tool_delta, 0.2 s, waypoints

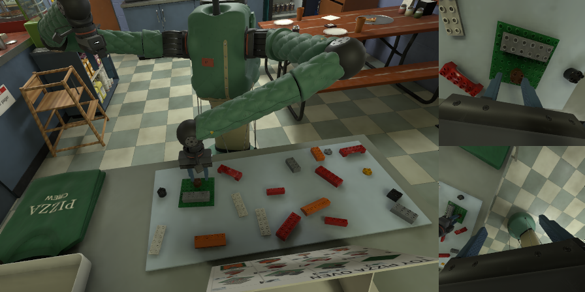R -450 330 818, 0 100 0, -73 0 68, 110. L -126 660 574, 0 100 0, -100 0 -3, 41. Base. Camera 715, -5 66 75, 100 8 0

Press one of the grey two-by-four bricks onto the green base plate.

R499499500500500500500 L484366485501500486509 B500500499
